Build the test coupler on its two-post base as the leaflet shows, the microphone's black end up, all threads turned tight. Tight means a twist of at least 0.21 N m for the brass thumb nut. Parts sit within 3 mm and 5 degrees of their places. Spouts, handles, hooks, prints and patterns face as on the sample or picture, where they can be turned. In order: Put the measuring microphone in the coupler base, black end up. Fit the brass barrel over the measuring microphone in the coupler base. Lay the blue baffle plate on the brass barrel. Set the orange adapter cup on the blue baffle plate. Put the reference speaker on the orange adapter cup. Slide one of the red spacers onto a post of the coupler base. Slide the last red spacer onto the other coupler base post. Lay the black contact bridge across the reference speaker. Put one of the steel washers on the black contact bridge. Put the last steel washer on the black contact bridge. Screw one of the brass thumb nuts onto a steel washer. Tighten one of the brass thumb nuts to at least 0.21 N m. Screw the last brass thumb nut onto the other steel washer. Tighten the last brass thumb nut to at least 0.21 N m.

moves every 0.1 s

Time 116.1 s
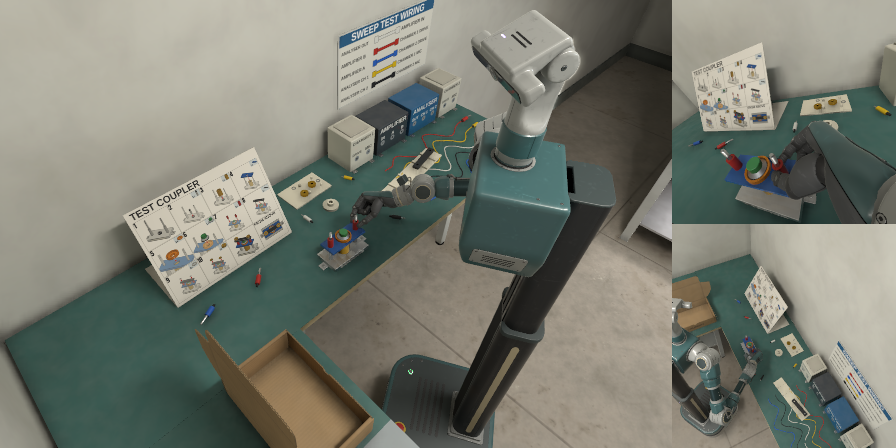C546 R519748501440558445432500573005t516532624i516559625m507545563r490543556l478542551e645709495

Rt501500500i500499500
Rt500499500i500501500
Rt500499500i500502500
Rt500498500i500503500
Rt500498500i499503500
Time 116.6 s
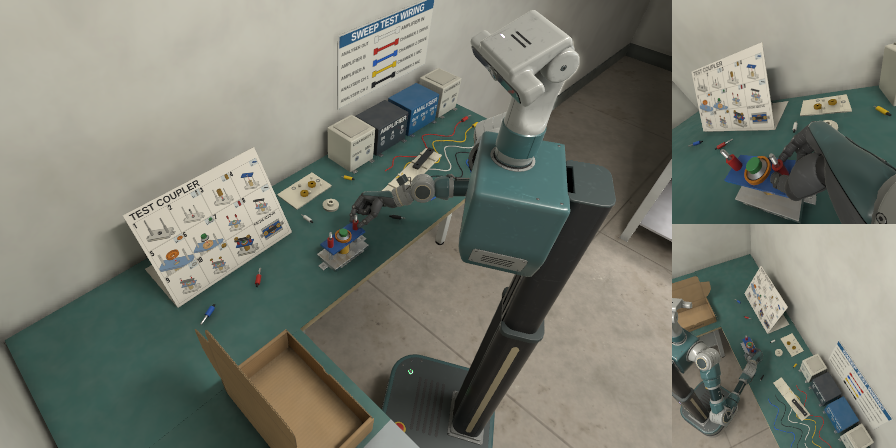C546 R519748501440558445432500573009t516529625i516562625m507545563r490543556l478542551e645709495

Rt500495500i500506500m500499504r500499504l500499503
Rt499496500
Rt499498500i500504500m499499508r500498507l501498506
Rm499499507
Rm500500506r500501503l500500503
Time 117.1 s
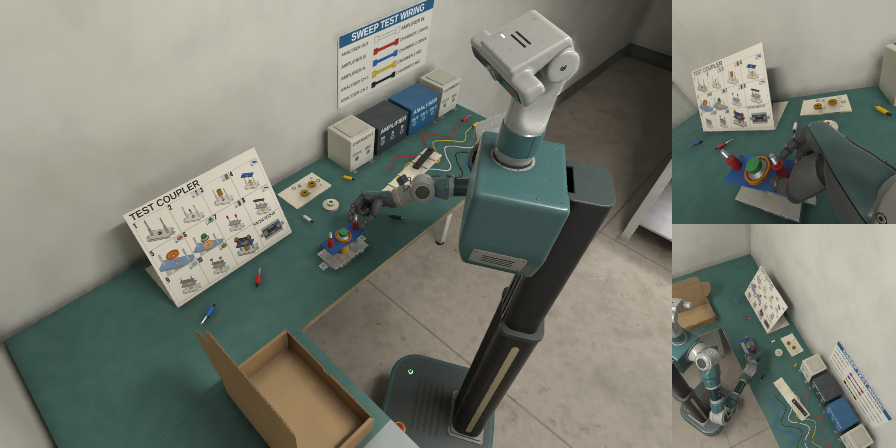C546 R519748501440558445432500573015t515525625i515568625m506543571r490541563l478539557e645709495

Rm500500502r500500502l500500502
Rm500501502r500500502
hold
Rr500499501l501500501
R503500501r500499501
R507500505
R512500511
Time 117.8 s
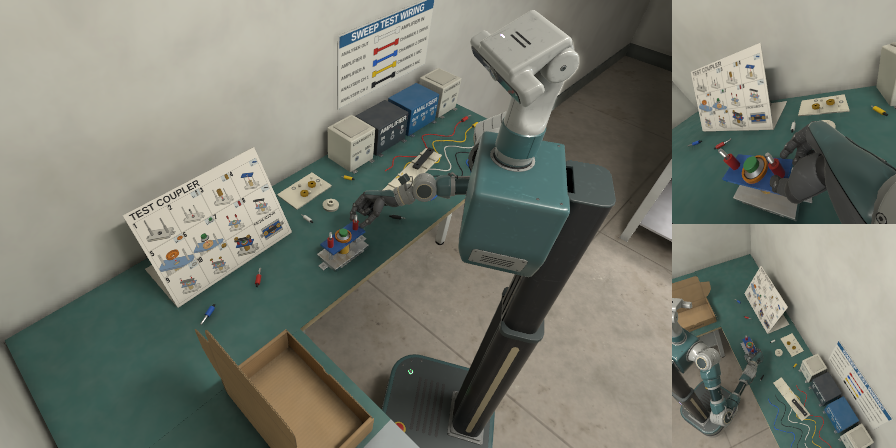C546 R521748502440558445432500573016t515525625i515568625m506544574r490540566l479539559e646707497

R516500515
R517500515
R515500513
R509500508
R504500503
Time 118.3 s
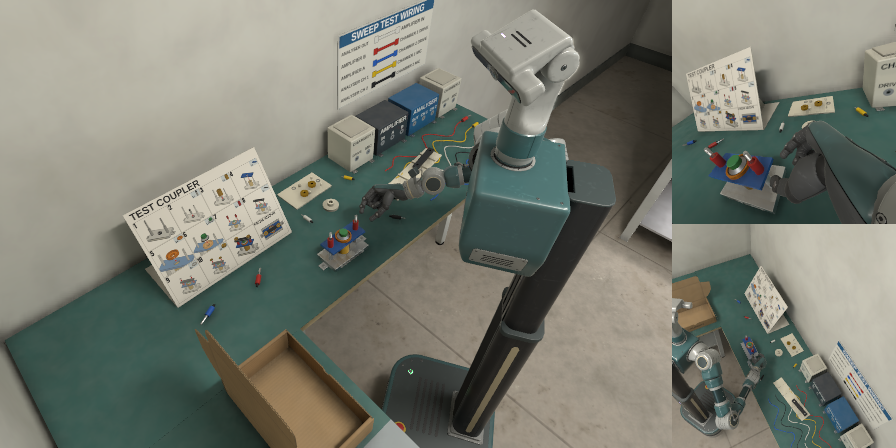C546 R528748509440558445432500573016t515525625i515568625m506544574r490540566l479539559e650695508

hold
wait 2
Rt500499500i500502500m500500501
Rt500491501i500511502m499501510
Rt500478502i502520502m498511533
Rt500469499i505530499m498541547
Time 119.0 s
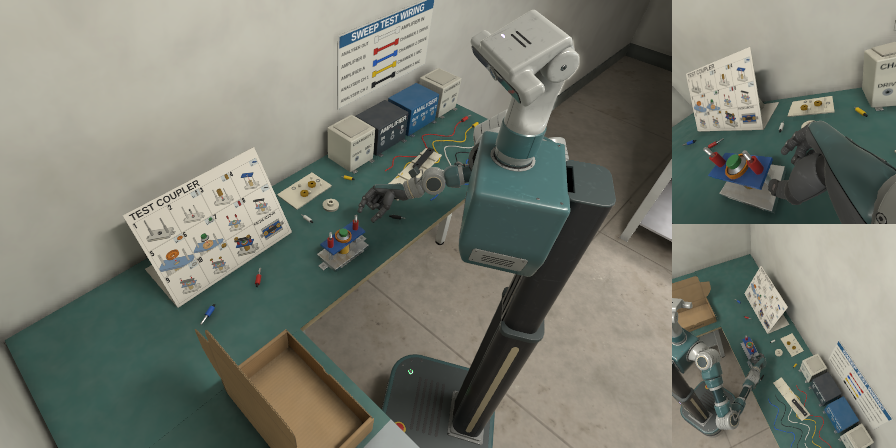C546 R528748509440558445432500573032t515515626i516580627m505544589r490540566l479539559e650694508

Rt500472497i507525497m499554538
Ri506516497m502547516
Rm503527501
Rm502511499
hold
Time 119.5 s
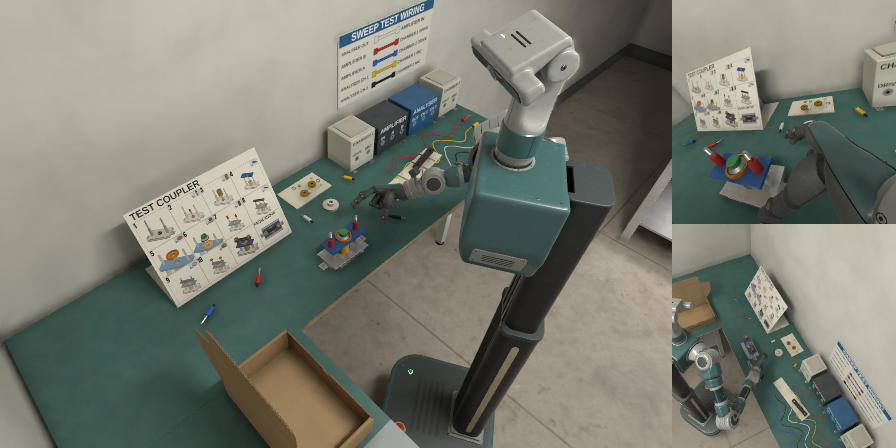C546 R528748509440558445432500573096t515488623i523606624m506605625r490540566l479539559e650694508

hold
Re500502497
Re501509487
R499499498e502516477
Re500521470
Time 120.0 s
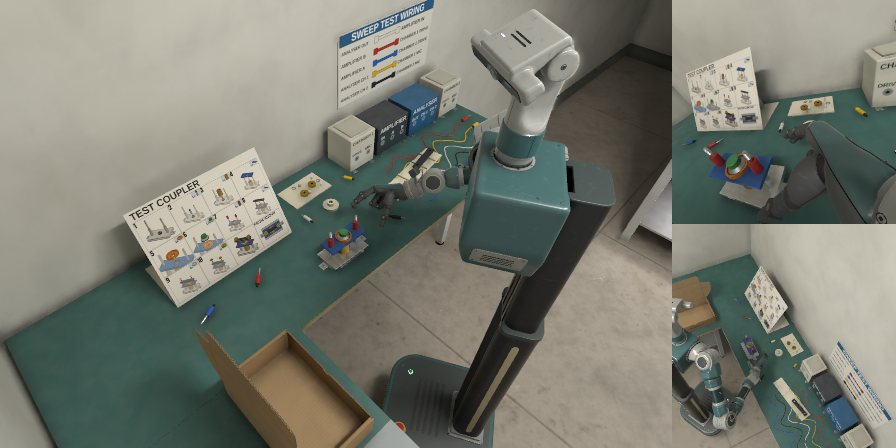C546 R528748509440558445432500573096t515488623i523606624m507606625r490540566l479539559e651698502

Re497524464
R499499499e493526459
Re489528456
Re484528455
Re479526455
